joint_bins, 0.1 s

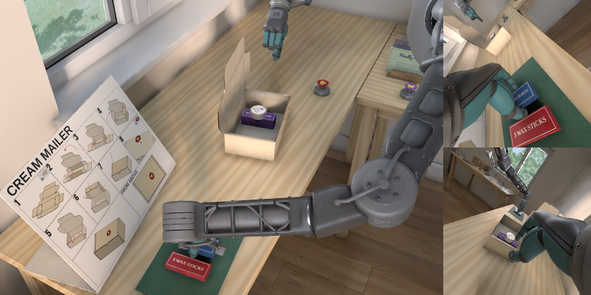R joints 29 72 -51 112 123 -49 -74, 407 -204 155, 1 34 -94, 11 93 34, 16, tips 16 25 125, 16 68 125, 6 44 74, -10 41 66. L joints 31 53 -37 63 100 -79 -115, 510 427 26, 18 -3 -98, 19 98 1, 33, tips 15 -14 124, 15 -80 126, 6 -43 74, -10 -41 65. Torso joints 372. Base. Camera 320 1049 873, 16 -74 -66, -98 -19 -2

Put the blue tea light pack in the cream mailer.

128 128 128 128 128 128 128 43 128 128 128 128 128 128 128 128 128 128 128 128 128 128 128 128 128 128 128 89 128 128 128 128 128 128 128 128 128 128 128 128 128 128 128 128
